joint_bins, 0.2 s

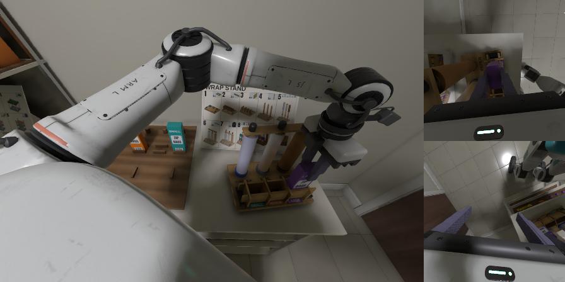R joints -1 116 21 111 -58 97 -152, 340 -390 311, 0 0 -100, 0 100 0, 128. L joints 103 4 -101 76 -78 76 21, 496 -63 158, 9 -11 -99, -76 -65 0, 30. Torso joints 354. Base. Head 34 45. Camera 137 45 525, 59 39 -71, 56 -83 0

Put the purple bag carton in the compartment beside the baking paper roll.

128 128 128 128 128 128 128 255 128 128 128 128 128 128 128 94 128 128 128 128 128 128
